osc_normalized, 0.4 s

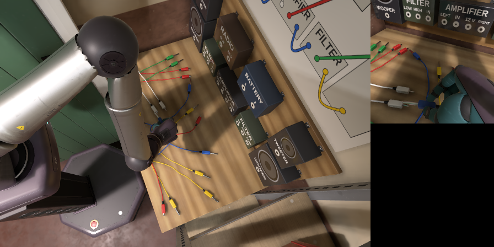R 455 38 60, -2 53 -85, 100 6 1, 0, tips 14 37 124, 16 59 125, 7 45 63, -10 43 56, -22 42 51. Base. Camera 404 -233 892, 15 27 -95, 92 -38 4

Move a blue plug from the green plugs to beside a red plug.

[0.077, -0.055, -0.003, 0.022, 0.000, -0.457, 1.00, 0.000, 0.000, 0.000, 0.000, 0.000, 0.000, 0.000, 0.000, 0.000, 0.000, 0.000, 0.000, 0.000, 0.000, 0.000, 0.000, 0.000, 0.000]
